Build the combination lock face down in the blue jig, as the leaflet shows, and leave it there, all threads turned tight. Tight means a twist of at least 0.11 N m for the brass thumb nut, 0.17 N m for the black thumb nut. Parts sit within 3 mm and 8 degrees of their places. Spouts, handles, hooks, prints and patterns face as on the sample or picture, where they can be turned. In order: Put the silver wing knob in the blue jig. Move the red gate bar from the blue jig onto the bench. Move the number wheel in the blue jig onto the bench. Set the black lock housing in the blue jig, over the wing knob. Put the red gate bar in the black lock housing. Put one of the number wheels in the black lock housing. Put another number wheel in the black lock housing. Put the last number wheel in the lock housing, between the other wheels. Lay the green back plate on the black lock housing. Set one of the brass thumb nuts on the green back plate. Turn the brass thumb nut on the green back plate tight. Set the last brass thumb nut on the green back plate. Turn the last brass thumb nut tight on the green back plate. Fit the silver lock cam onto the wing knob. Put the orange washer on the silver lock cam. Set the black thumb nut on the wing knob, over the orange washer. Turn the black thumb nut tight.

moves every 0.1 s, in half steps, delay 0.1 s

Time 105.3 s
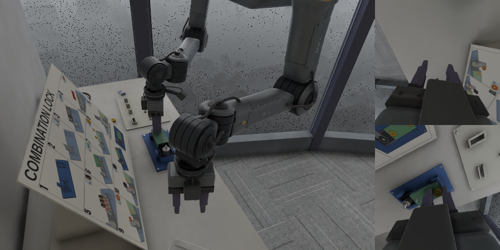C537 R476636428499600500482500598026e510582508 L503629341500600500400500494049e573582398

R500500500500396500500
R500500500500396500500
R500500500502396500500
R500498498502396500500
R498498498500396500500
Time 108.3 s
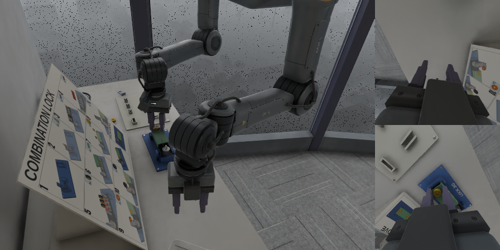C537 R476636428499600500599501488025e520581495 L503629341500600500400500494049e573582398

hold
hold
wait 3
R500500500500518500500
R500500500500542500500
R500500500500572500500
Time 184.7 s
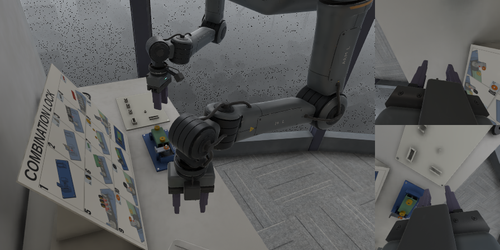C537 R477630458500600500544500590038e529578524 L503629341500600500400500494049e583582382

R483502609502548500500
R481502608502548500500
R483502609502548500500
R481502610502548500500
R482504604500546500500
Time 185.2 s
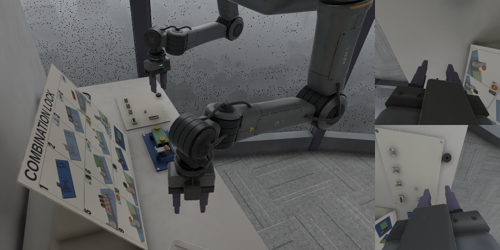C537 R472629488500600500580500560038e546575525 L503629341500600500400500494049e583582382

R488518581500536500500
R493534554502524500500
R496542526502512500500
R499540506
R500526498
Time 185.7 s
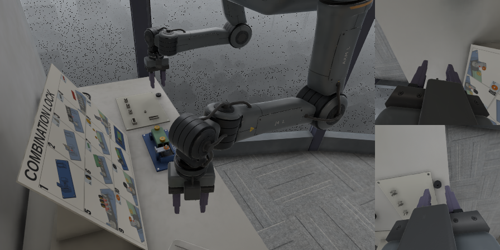C537 R469636505500600500592500539038e551577510 L503629341500600500400500494049e583582382

hold
hold
hold
R500510498
R500522498500498500500
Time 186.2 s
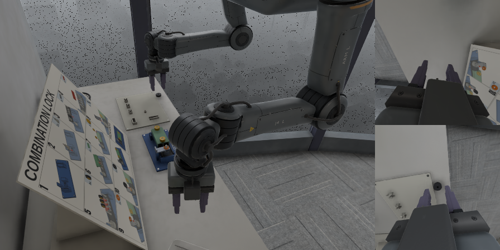C537 R469639504500600500592500539038e552578505 L503629341500600500400500494049e583582382

R500528498
R500528500500498500500
R500522500
R500514500
R500506502
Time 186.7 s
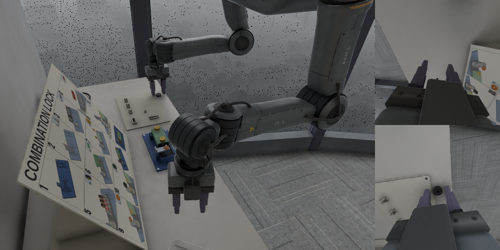C537 R470645504500600500591500540038e551579493 L503628341500600500400500494049e583582382

hold
hold
R500500500500500500480
hold
hold
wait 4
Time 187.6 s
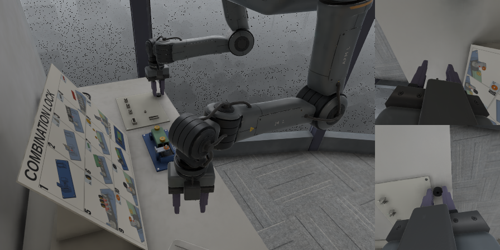C537 R469646504500600500591500540024e551579491 L503629341500600500400500494049e583582382

hold
R500500500500500500494
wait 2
R500484500
R500462500
R500438502
R500424498500496500500e488484638
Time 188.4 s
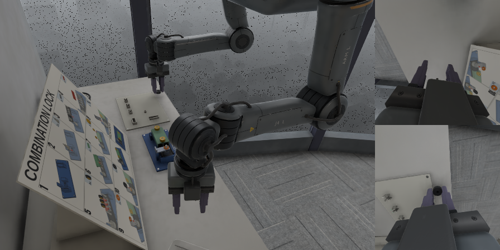C537 R470640504500600500591500540023e551578499 L503628341500600500400500494049e583582382

R503434484498478500500e485480611
R506454468498456498500e489484565
R507476450498436498500e495490530
R508492441500420500500e498496512
R509500437500412502500e499500504
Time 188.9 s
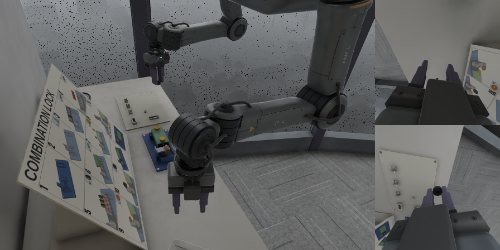C537 R471627496500600500569499572023e549574524 L503628341500600500400500494049e583582382

R509500439498412500500
R509498439498414500500
R509498437500412500500
R509500437500412500500
R509500439498412500500
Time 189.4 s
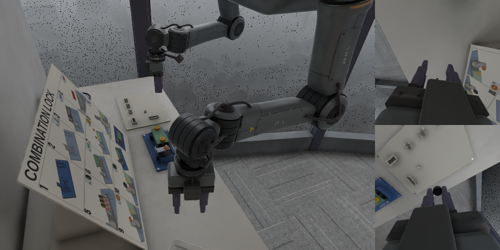C537 R473627479500600501492499600023e547574526 L503629341500600500400500494049e583582382

R509500439498414500500
R511500437498414500500
R509498439500412500500
R511498439500412500500
R509500439498414500500
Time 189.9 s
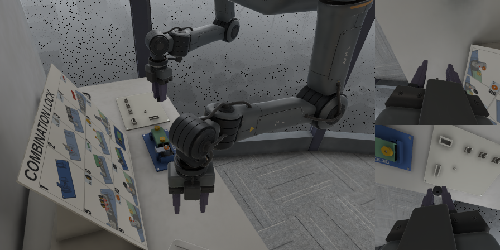C537 R476627462500600501420500560023e541577523 L503629341500600500400500494049e583582382

R509500437498414500500
R511500437500414500500
R509498439500412500500
R509498439498412500500e482510464
R511500437498412500500
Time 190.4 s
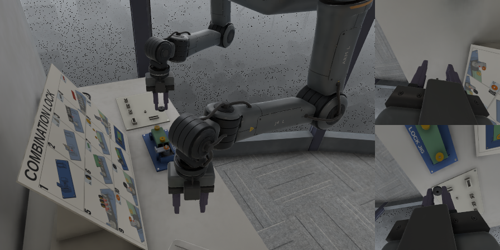C537 R479627445500600500402500480023e536580516 L503629341500600500400500494049e583582382

R511500439500414500500
R509498439500414500500
R509498439500412500500
R509500439498412500500
R509500439498412500500
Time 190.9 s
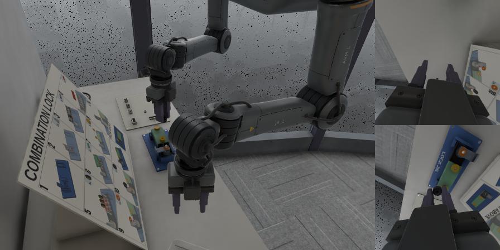C537 R481627428500600501450501414023e531582504 L503629341500600500400500494049e583582382

R511500439500414500500
R511500439500414500500
R509500439500412500500
R509500439498414500500
R508502443498420500500
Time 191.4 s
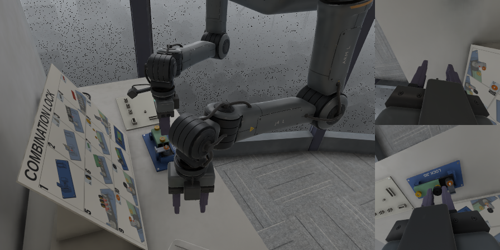C537 R484627411500600501531501405023e528582489 L503629341500600500400500494049e583582382

R507514461500444500500
R504526478500470500500
R501520494500486500500
hold
R500500500
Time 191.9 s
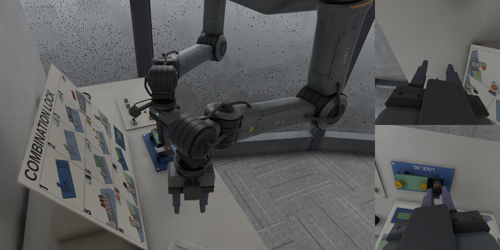C537 R485631403500600501564500423023e524582482 L503629341500600500400500494049e583582382

hold
hold
R498506500
R498512498
hold
hold
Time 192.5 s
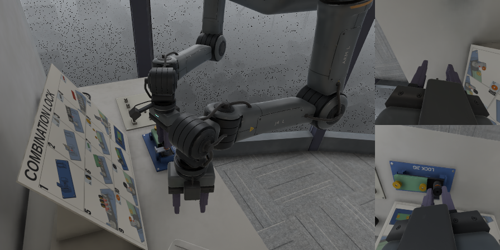C537 R485633403500600501563501423023e523582482 L503629341500600500400500494049e583582382

R500500500
hold
R500502500500500500490
R500506500
R500508500
R500506500
R500504500500504500500
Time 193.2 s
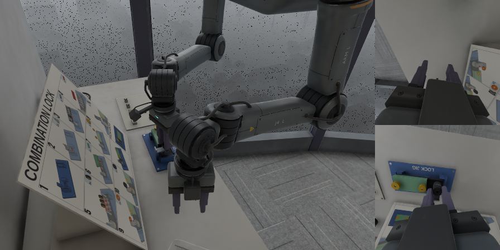C537 R485634403500600500563500423023e523582482 L503629341500600500400500494049e583582382

R500504500500518500500
R500504500500536500500
R502504502500564500500
R502504502500586500500
R502504502500596500500
